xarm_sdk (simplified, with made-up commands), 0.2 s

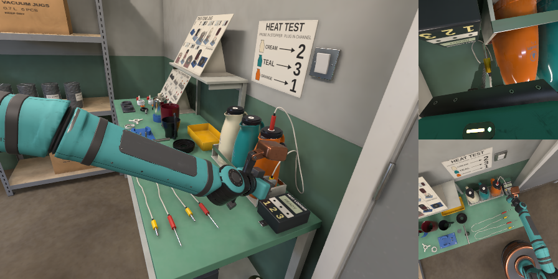R 888 -395 125, 92 -18 -34, 20 98 0, 13. Camera 284 -610 552, 71 56 -43, 64 -77 5
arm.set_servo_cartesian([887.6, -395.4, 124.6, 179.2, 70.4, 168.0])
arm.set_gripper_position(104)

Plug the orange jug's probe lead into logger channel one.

arm.set_servo_cartesian([888.2, -398.3, 122.3, 179.1, 70.5, 167.9])
arm.set_gripper_position(0)
